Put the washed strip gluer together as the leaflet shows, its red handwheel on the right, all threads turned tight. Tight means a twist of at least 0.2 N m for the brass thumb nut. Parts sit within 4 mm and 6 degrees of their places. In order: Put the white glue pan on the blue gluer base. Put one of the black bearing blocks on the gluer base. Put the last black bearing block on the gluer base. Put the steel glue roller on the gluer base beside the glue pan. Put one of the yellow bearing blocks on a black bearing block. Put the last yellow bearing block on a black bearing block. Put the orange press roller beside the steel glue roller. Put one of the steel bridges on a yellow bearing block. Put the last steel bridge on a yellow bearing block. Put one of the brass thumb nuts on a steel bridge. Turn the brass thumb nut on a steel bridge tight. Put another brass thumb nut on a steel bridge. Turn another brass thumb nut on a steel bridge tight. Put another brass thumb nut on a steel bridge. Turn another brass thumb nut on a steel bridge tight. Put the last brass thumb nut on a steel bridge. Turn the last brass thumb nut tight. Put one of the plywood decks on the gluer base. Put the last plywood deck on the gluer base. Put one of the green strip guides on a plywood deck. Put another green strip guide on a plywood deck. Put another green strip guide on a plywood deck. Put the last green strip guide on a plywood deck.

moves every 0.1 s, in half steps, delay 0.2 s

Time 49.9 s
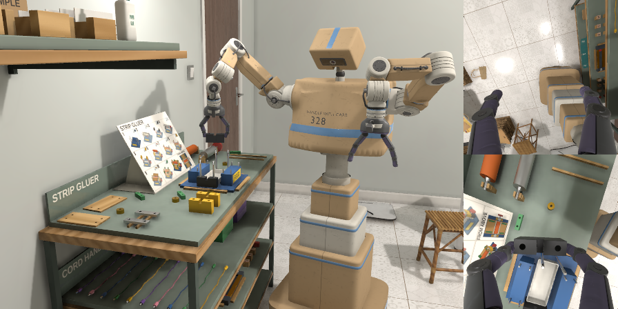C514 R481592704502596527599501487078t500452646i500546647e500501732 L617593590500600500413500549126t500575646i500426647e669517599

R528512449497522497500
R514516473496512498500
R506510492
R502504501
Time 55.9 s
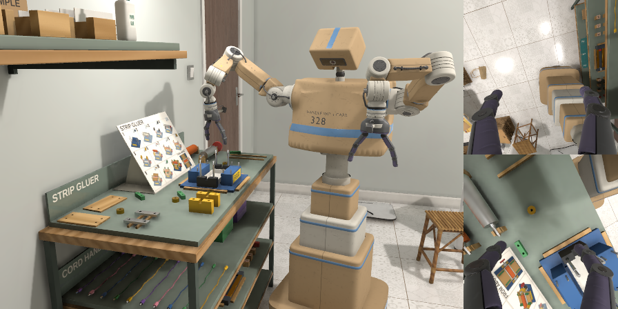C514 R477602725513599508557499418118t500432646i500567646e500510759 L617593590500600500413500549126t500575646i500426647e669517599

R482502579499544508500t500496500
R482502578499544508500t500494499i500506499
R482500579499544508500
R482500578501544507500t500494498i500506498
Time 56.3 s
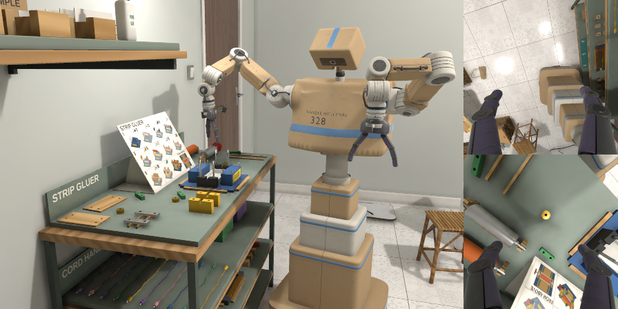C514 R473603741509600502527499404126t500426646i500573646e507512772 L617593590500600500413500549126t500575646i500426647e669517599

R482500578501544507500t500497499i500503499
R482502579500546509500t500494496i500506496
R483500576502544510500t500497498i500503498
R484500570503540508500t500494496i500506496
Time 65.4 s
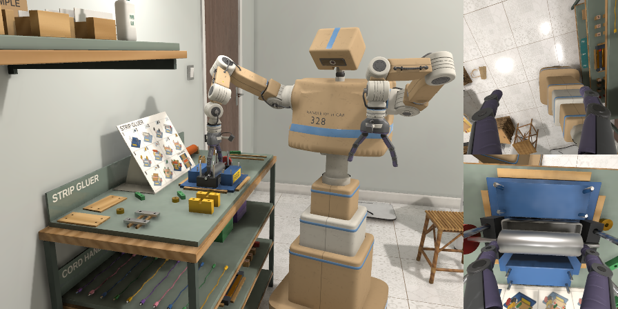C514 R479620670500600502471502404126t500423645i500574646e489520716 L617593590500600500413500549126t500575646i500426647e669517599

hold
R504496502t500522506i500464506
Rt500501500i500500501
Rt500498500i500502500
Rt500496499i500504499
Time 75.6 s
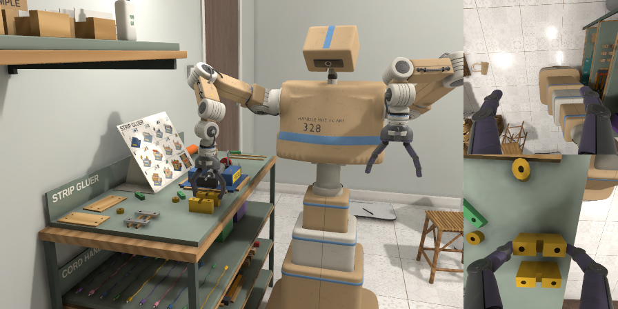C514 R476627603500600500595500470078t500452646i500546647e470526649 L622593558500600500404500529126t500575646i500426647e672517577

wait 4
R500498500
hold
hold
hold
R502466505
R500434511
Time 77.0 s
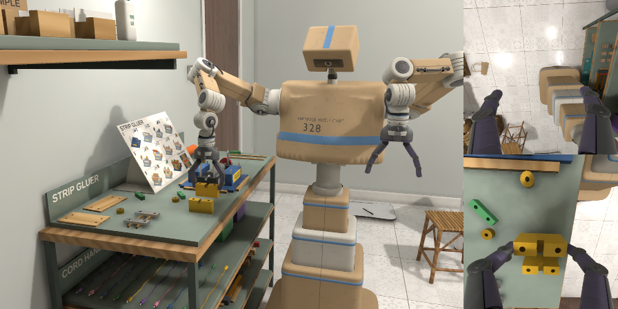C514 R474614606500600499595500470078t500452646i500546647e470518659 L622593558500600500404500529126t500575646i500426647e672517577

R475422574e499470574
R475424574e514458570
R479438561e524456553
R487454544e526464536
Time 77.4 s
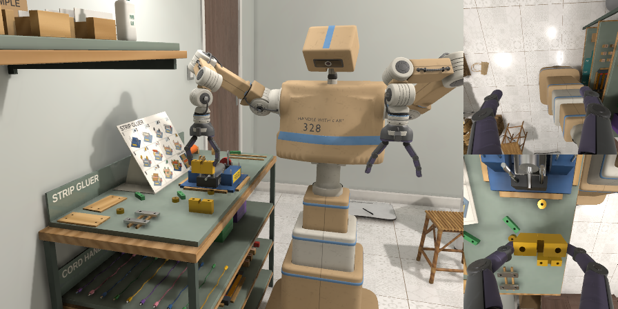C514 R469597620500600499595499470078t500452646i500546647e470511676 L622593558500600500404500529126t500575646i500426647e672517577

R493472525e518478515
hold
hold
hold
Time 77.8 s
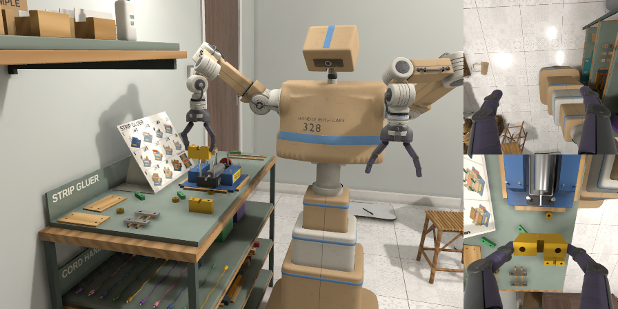C514 R466589628500600499595499470078t500452646i500546647e473506682 L622593558500600500404500529126t500575646i500426647e672517577

B499500500
B490500500
B476500500
B462500501
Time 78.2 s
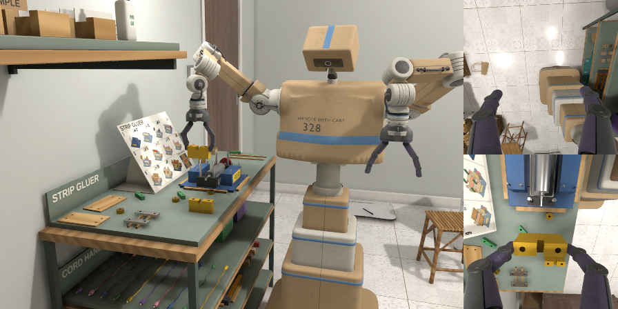C514 R466589628500600500595500470078t500452646i500546647e474506683 L622593558500600500404500529126t500575646i500426647e672517578

B457500501
B462499500
B477499500
hold
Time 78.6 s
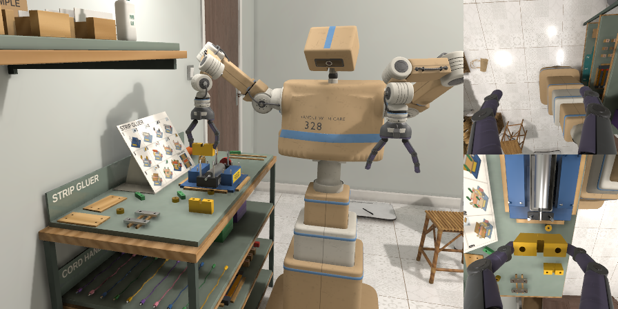C514 R471589644500600499595500470078t500452646i500546647e478506699 L627593574500600500404500529126t500575646i500426647e677517594

hold
hold
hold
hold
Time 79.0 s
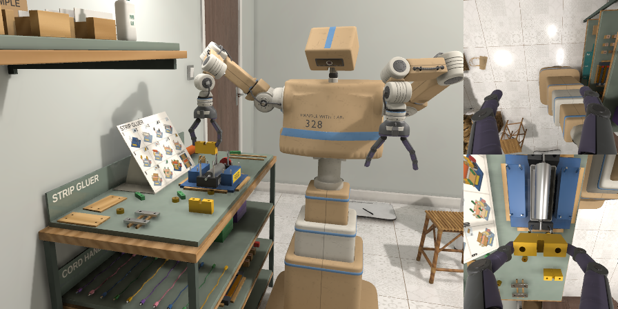C514 R472589645500600500596500470078t500452646i500546647e479506699 L628594576500600500404500529126t500575646i500426647e677518595

hold
hold
hold
hold
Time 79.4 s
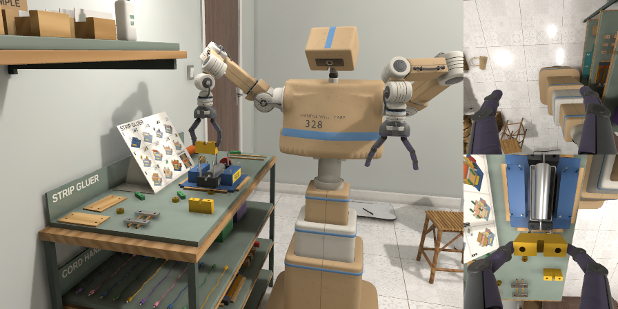C514 R472589646500600500595500470078t500452646i500546647e479506700 L628593577500600500404500529126t500575646i500426647e677517595

hold
R504508506
R504518511
R505518509
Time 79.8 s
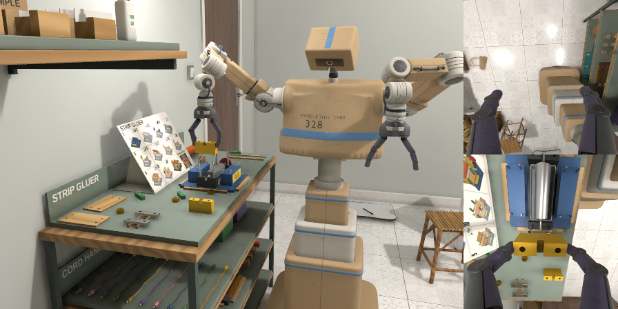C514 R472589646500600500596500470078t500452646i500546647e479507700 L628593576500600500404500529126t500575646i500426647e677517595

R504510506
R503506503
R502502501
hold
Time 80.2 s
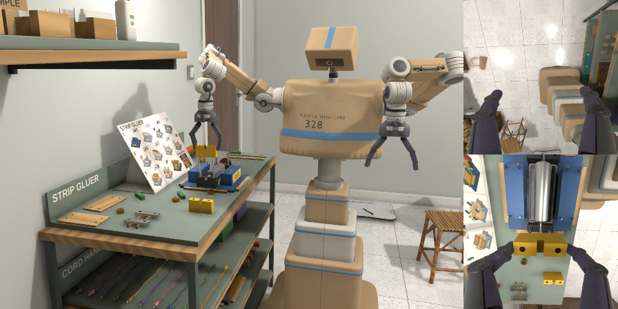C514 R472593647500600500595500470078t500452646i500546647e477508701 L628593576500600500404500529126t500575646i500426647e677517595

hold
hold
R504504502
R504510500
R504514500
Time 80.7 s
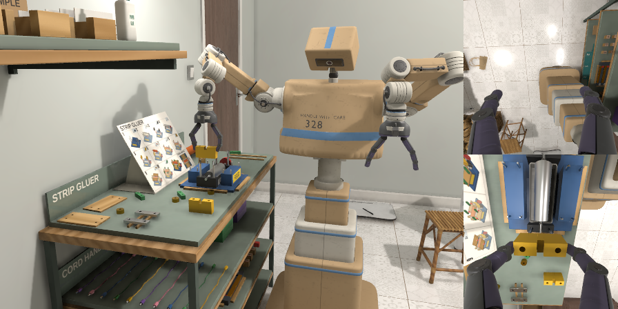C514 R472594647500600500595500470078t500452646i500546647e477509701 L628593576500600500404500529126t500575646i500426647e677517595

R503516499
R502518501
R503518503
R503516503
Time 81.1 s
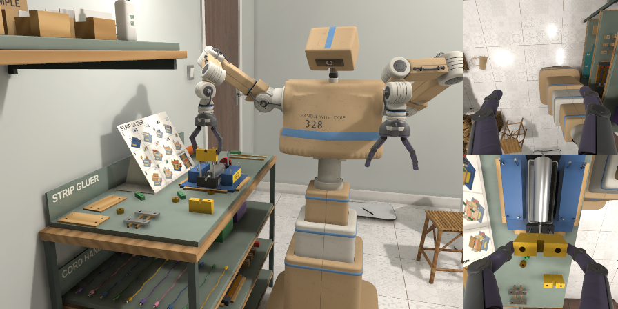C514 R472598647500600500596500470078t500452646i500546647e476511699 L628593576500600500404500529126t500575646i500426647e677517595

R504514502
R502508501
hold
hold
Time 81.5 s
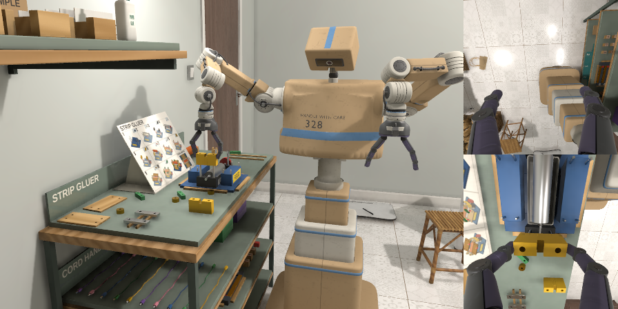C514 R472602647500600500596500470078t500452646i500546647e474512699 L628593576500600500404500529126t500575646i500426647e677517595

hold
R503514503
R503534503
R502544501
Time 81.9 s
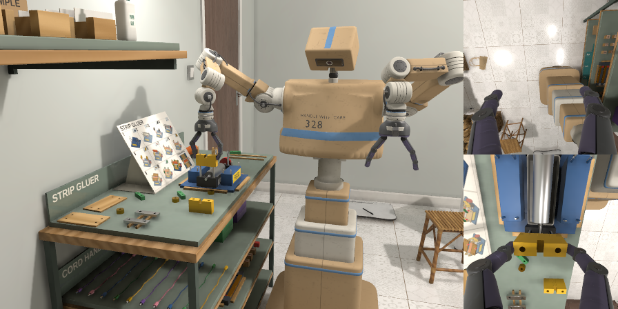C514 R472603647500600500596500470078t500452646i500546647e474513699 L628593576500600500404500529126t500575646i500426647e677517595

R502542501
R504530502
R503520503500500500500t500519499i500472496
Rt500506500i500490500
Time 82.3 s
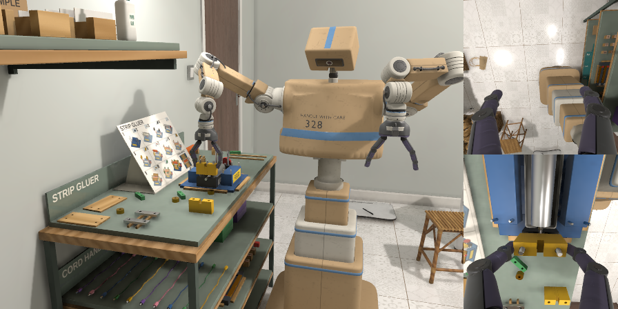C514 R472613647500600500595500470078t500452646i500546647e472517696 L628593576500600500404500529126t500575646i500426647e677517595

R504500502t500499500i500501500
Rt500497500i500503500
Rt500496500i500505500
Rt500494500i500508500
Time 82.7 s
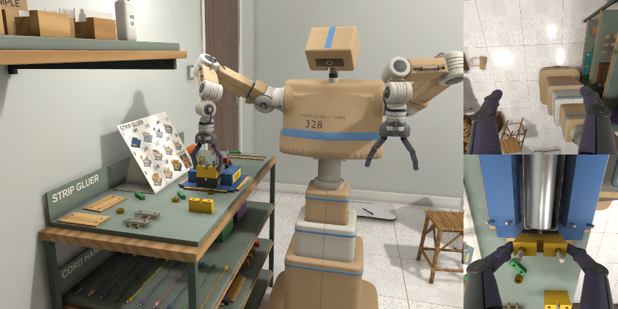C514 R472614647500600500595500470082t500449646i500548647e471518696 L628593576500600500404500529126t500575646i500426647e677517595

Ri500506500
Rt500498500
hold
hold
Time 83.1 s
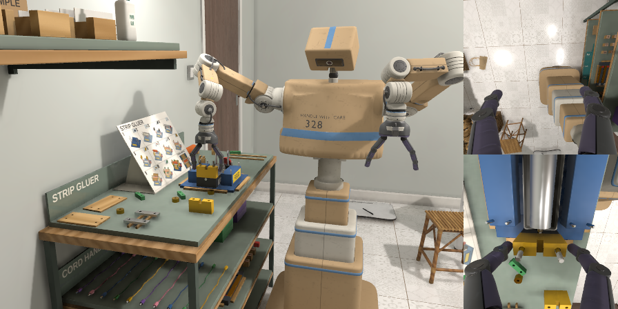C514 R472614647500600500595500470093t500445646i500554647e471518696 L628593576500600500404500529126t500575646i500426647e677517595

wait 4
R502468501
R504442495
R517438468
R531454437t500499500i500502500
R542480412502500501500
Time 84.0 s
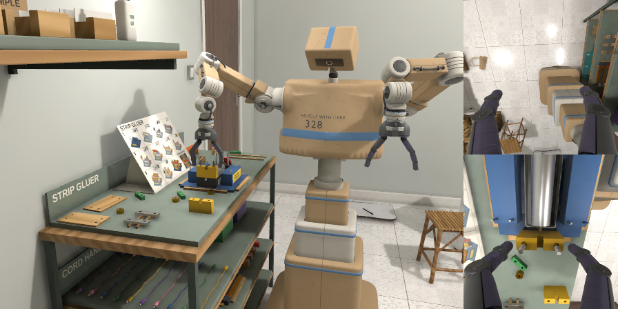C514 R473607646500600500595500470093t500445646i500555647e474513695 L628593576500600500404500529126t500575646i500426647e677517595

R544504408e529500401
R537526429e511524422
R523538460
R510528483
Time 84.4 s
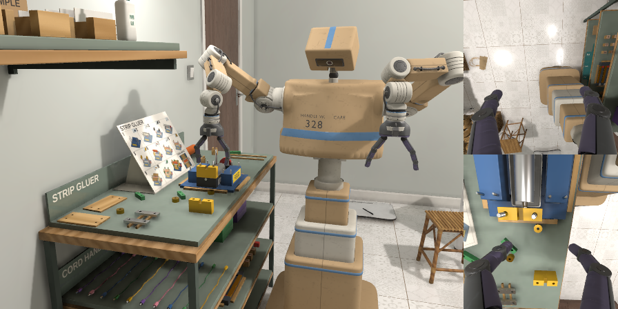C514 R480605628500600501595501470096t500444646i500556647e480512677 L628593576500600500404500529126t500575646i500426647e677517595

hold
hold
hold
hold
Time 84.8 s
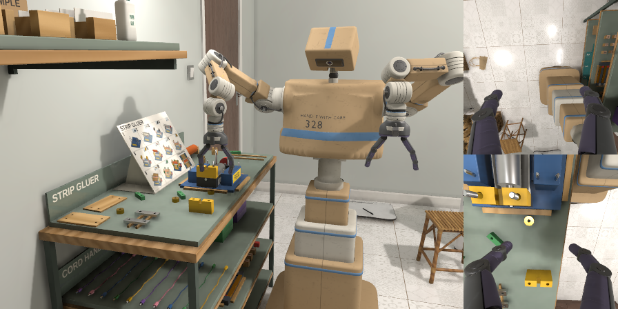C514 R482610624500600501595500470096t500444646i500556647e479514674 L628593576500600500404500529126t500575646i500426647e677517596

B504500500
B512500500
B521500500
B528500500
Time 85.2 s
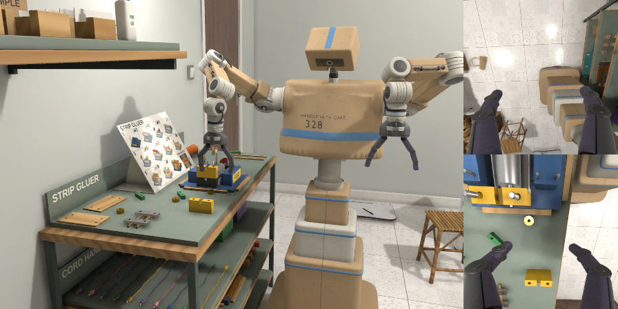C514 R482609623500600500595500470096t500444646i500556647e479514672 L628593576500600500404500529126t500575646i500426647e677517594

B534500500
B538500500
B541501500
B542501500
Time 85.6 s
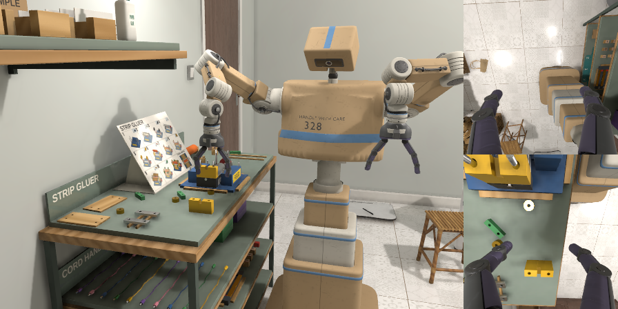C514 R478610611500600501595500470096t500444646i500556647e475514659 L624593563500600500404500529126t500575646i500426647e673517581

B540500500
B536500500
B531500500
B525500500
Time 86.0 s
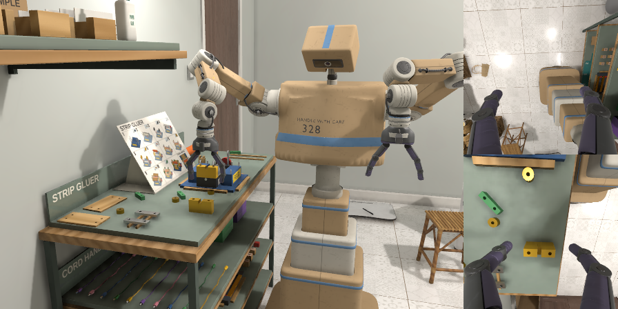C514 R473610594500600501595500470096t500444646i500556647e470514643 L619593547500600500404500529126t500575646i500426647e668517565

B517500500
B508500500
hold
hold
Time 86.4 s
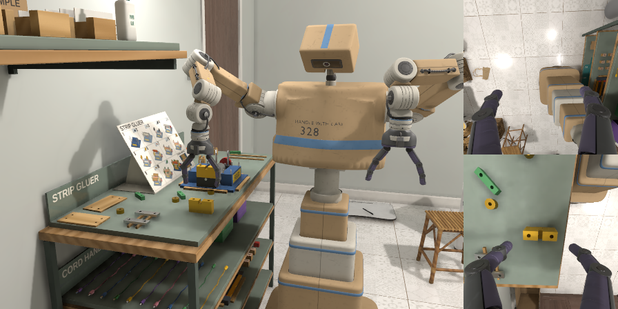C514 R470610586500600501595500470096t500444646i500556647e468514636 L616593538500600500404500529126t500575646i500426647e666517558

hold
hold
R502518501
R501538503
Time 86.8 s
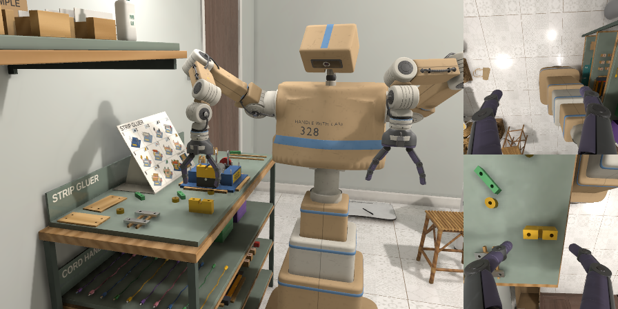C514 R470609586500600500595500470096t500444646i500556647e468514636 L616593538500600500404500529126t500575646i500426647e666517557

R501552503
R501552503
R503548503
R503538503
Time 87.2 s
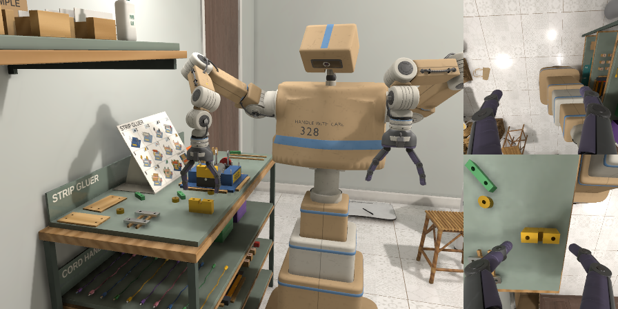C514 R470618586500600501595500470096t500444646i500556647e466519633 L616593538500600500404500529126t500575646i500426647e666517558

R501528503
R502520501
R502510501
hold
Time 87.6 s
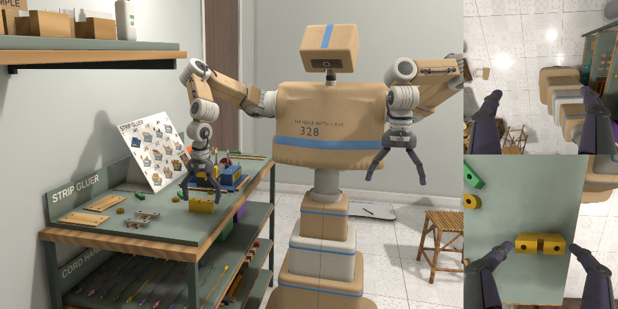C514 R470626586500600501595500470096t500444646i500556647e465523630 L616593538500600500404500529126t500575646i500426647e666517558

hold
Rt500513500i500489500
hold
Ri500489500
Rt500494500i500500499
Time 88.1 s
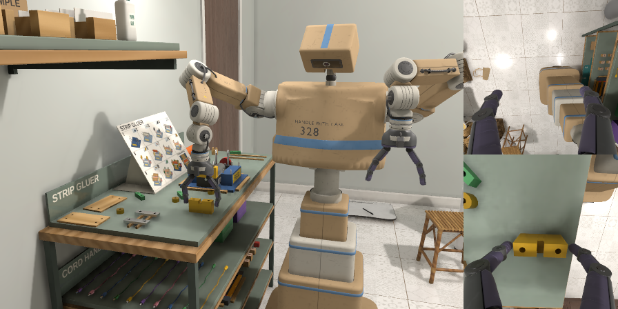C514 R470627586500600500595500470086t500449646i500552647e465523630 L616593538500600500404500529126t500575646i500426647e666517558

Rt500502501i500487500
Rt500513500i500474498
Rt500522498i500466495
Rt500522498
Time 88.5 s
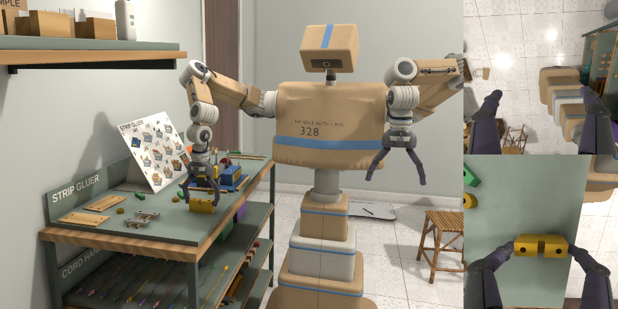C514 R470627586500600500595500470079t500450647i500546647e465523630 L616593538500600500404500529126t500575646i500426647e666517558

Rt500527496i500465492
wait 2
R503472503500498500500t500525497
R503446503500496500500
R507424508500490500500
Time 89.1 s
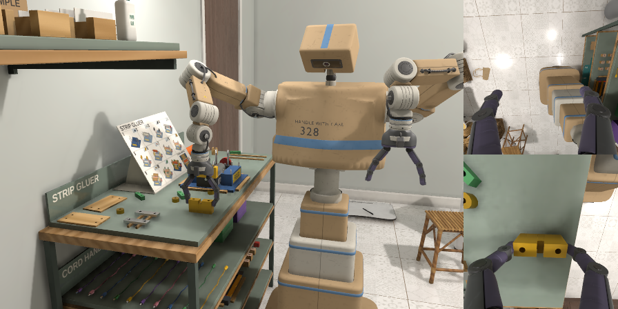C514 R470626586500600501596500471078t500452646i500546647e465522631 L616593538500600500404500529126t500575646i500426647e666517558

R511410514500484500500
R513406519500476500500e505466537
R515410524500468500500e503472537
R518410528502464501500e511466534
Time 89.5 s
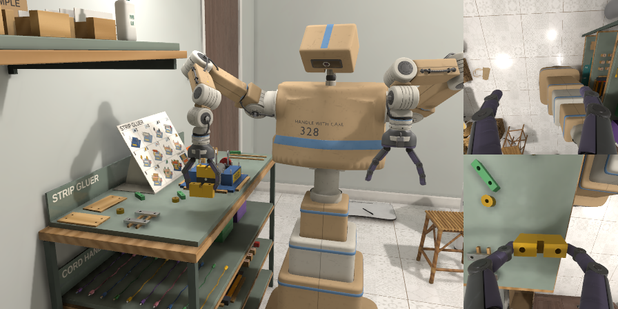C514 R472607589500600500599500484078t500452646i500546647e467514638 L617593538500600500404500529126t500575646i500426647e666517558

R519416526502464501500e520460529
R518434523502470501500
R514448517502476501500
R508472510
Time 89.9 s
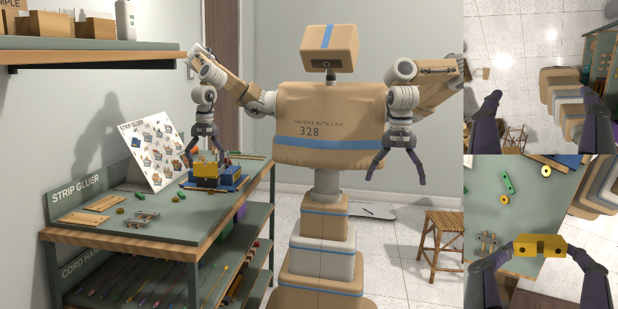C514 R475592593499600500600501506078t500452646i500546647e469507647 L616593538500600500404500529126t500575646i500426647e666517557

R503488503501496498500
hold
hold
hold
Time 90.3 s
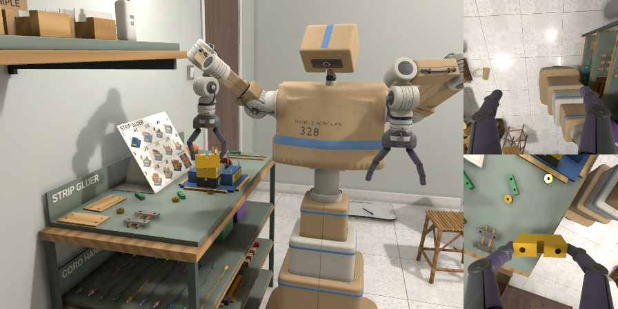C514 R476589594500600500599500512078t500452646i500546647e470505648 L616593538500600500404500529126t500575646i500426647e666517557

hold
B496501495
B485504481
B469508463
B457512449
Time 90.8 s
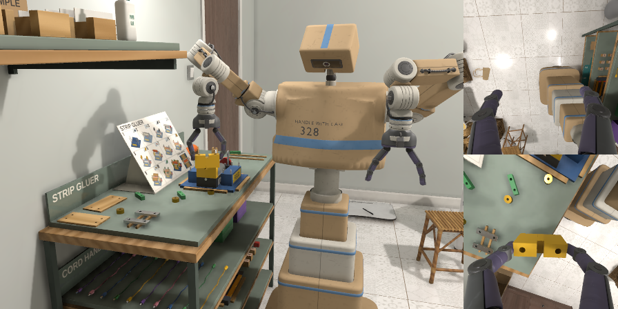C514 R476589596500600501599500511078t500452646i500546647e472505653 L616594539500600500405500530126t500575646i500426647e665517558

R507494510 B452514442
B456513446
B465510458
L499502493 B480505477
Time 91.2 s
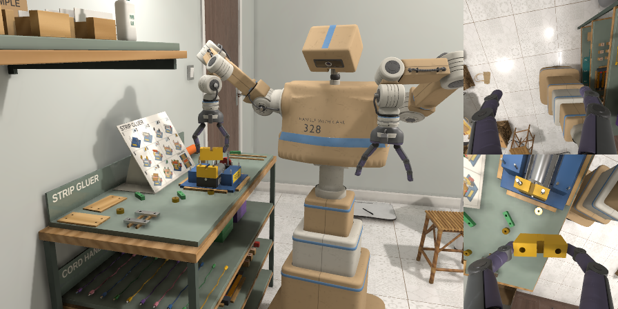C514 R481589630500600500600500496078t500452646i500546647e485505687 L610593553500600500410500544126t500575646i500426647e662517564

B489499486
B483493477
B470489461
B460486448
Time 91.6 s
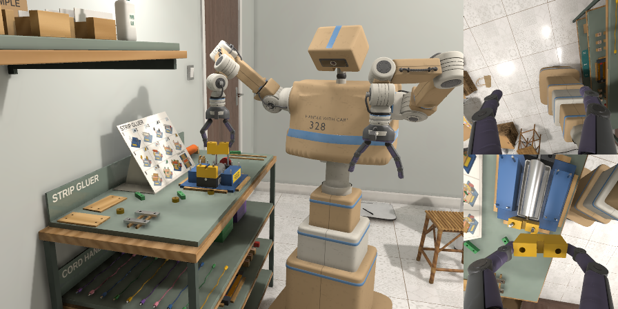C514 R483590644500600501599500489078t500452646i500546647e490505701 L607594558500600501414500550126t500575646i500426647e658518567

B456485443
B460486447
B471490462
B485495480
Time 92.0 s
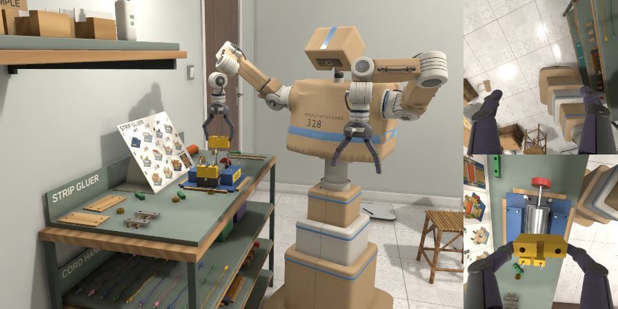C514 R485589683500600500597500474078t500452646i500546647e500505737 L594593578500600500422500563126t500575646i500426647e646517578

hold
R502496495502500501500
hold
hold
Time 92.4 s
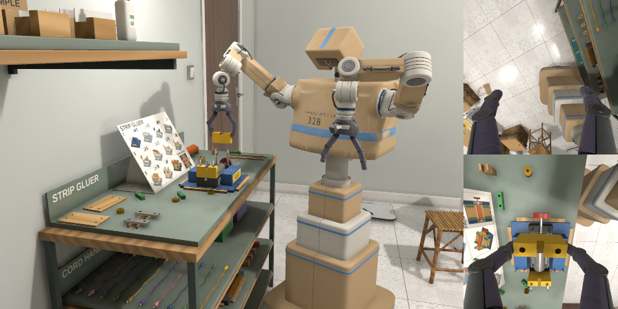C514 R486589693500600501595500469078t500452646i500546647e503505744 L590593583500600500425500566126t500575646i500426647e643518581

hold
hold
hold
R502508496500498500500
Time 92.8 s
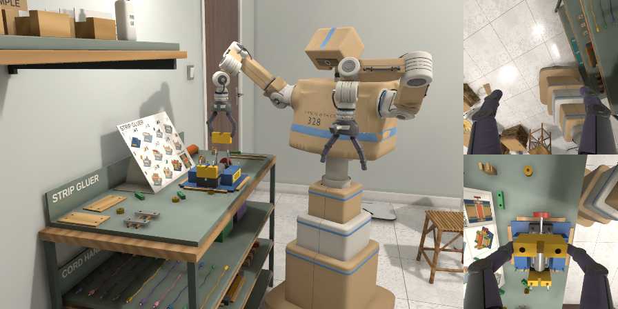C514 R486589694500600501595500469078t500452646i500546647e503505744 L590593584500600500425500566126t500575646i500426647e643517581

R502520495
R504520495
R503510499
R502504501
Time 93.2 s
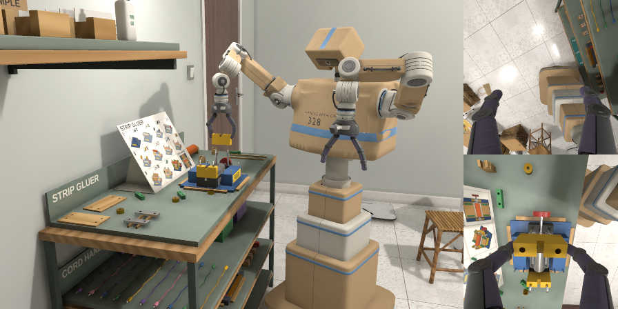C514 R486592692500600501595500470078t500452646i500546647e502506743 L590593584500600500425500566126t500575646i500426647e643517581

R504502502
hold
hold
hold
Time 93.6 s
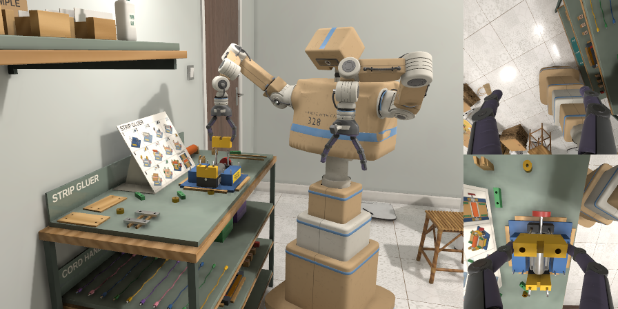C514 R486594692500600501595500470078t500452646i500546647e501507743 L590593584500600500425500566126t500575646i500426647e643517581

R502504501499498502500
R502510501
R504516502
R504516502
R504516502
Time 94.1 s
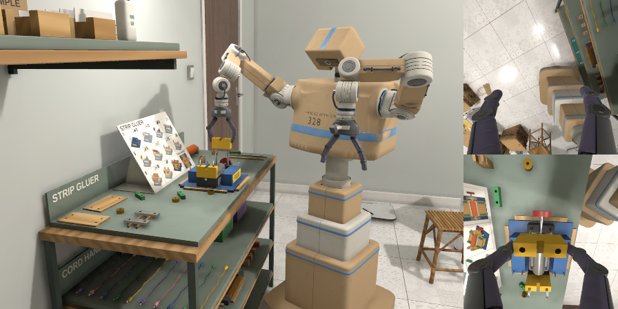C514 R486596692500600500596500471078t500452646i500546647e501508743 L590593584500600500425500566126t500575646i500426647e643517581

R503518499
R503518499
R502516501
R504508502
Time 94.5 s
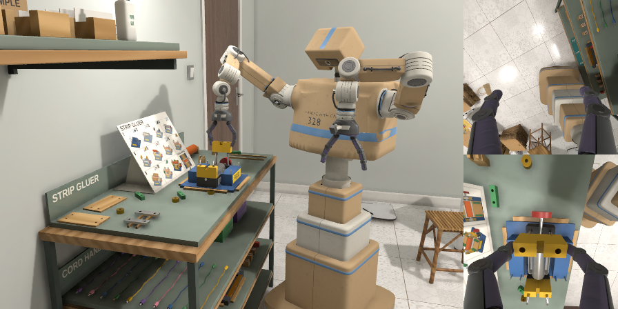C514 R486601692500600501596501471078t500452646i500546647e499510742 L590593584500600500425500566126t500575646i500426647e643517581

hold
hold
hold
R502514501
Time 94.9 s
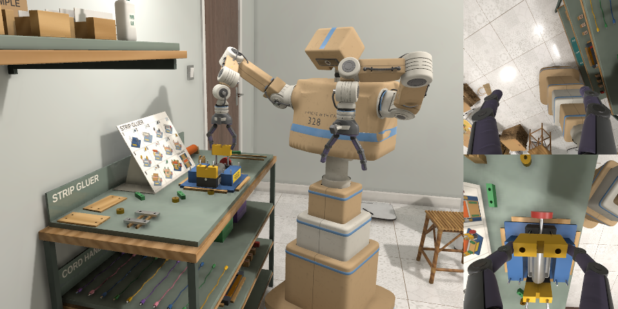C514 R486603692500600500596501471078t500452646i500546647e499511742 L590593584500600500425500566126t500575646i500426647e643517581

R502534501
R502544501
R502540501
R504532502
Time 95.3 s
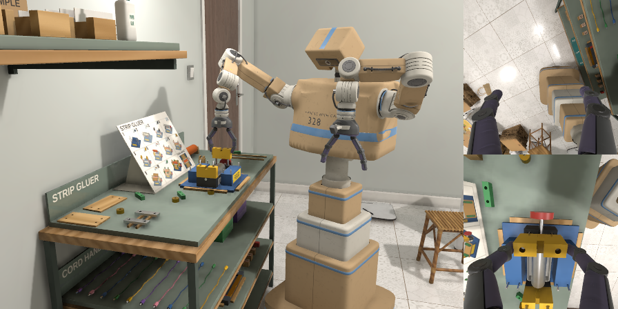C514 R486609692500600501596500471078t500452646i500546647e496513740 L590593584500600500425500566126t500575646i500426647e643517581

R504520502t500519498i500472495
R502508501t500506500i500490500
Rt500499500i500501500
Rt500497500i500503500
